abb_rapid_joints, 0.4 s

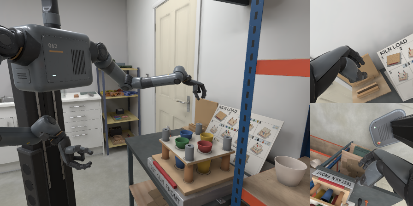R joints 13 51 -107 121 -46 -66 -86, 236 -42 111, 86 47 -21, -17 -11 -98, 38, tips 17 20 123, 26 74 125, 6 74 125, -13 40 66. L joints 2 50 10 90 18 -59 55, 561 634 288, 27 4 -96, -60 -77 -21, 24, tips 17 -27 124, 25 -67 125, 6 -67 125, -13 -40 67. Torso joints 880. Base. Camera 782 -541 498, -42 88 -21, 90 43 0
T_ROB_R: MoveAbsJ [12.6,51.1,-107.1,121.4,-46.0,-66.1,-86.4], vmax, fine, tool0;
T_ROB_R: g_MoveTo 37.6;
T_ROB_R: Set_thumb [16.7,19.8,123.4];
T_ROB_R: Set_index [26.0,73.8,124.9];
T_ROB_R: Set_middle [5.6,73.9,124.5];
T_ROB_R: Set_ring [-13.1,40.4,66.5];
T_ROB_L: MoveAbsJ [1.9,49.9,9.8,90.3,18.3,-59.2,55.5], vmax, fine, tool0;
T_ROB_L: g_MoveTo 24.0;
T_ROB_L: Set_thumb [16.8,-26.6,123.7];
T_ROB_L: Set_index [25.3,-67.1,124.7];
T_ROB_L: Set_middle [5.6,-67.2,124.6];
T_ROB_L: Set_ring [-13.1,-40.3,66.9];
Set_torso [880.5];
Set_base [0.0,0.0,0.0];

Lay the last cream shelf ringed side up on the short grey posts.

T_ROB_R: MoveAbsJ [12.7,51.1,-107.1,121.4,-45.9,-66.2,-86.4], vmax, fine, tool0;
T_ROB_R: g_MoveTo 37.7;
T_ROB_R: Set_thumb [16.7,19.6,123.4];
T_ROB_R: Set_index [26.1,73.8,124.9];
T_ROB_R: Set_ring [-13.3,40.4,66.1];
T_ROB_L: MoveAbsJ [5.8,54.9,13.2,73.9,27.9,-47.6,44.6], vmax, fine, tool0;
T_ROB_L: g_MoveTo 24.3;
T_ROB_L: Set_thumb [16.8,-26.0,123.3];
T_ROB_L: Set_index [25.3,-67.3,124.7];
T_ROB_L: Set_middle [5.6,-66.9,124.7];
T_ROB_L: Set_ring [-13.1,-40.3,67.0];
